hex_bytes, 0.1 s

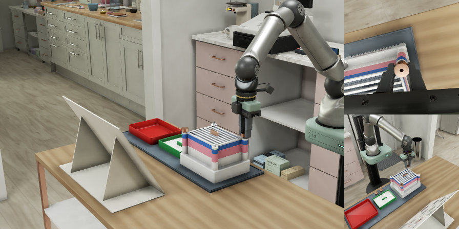R 234 617 1572, 0 100 0, 42 0 -91, 24. Base. Camera 771, -1 33 94, 100 2 0

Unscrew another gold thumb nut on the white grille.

800800800800800800FF9800800800
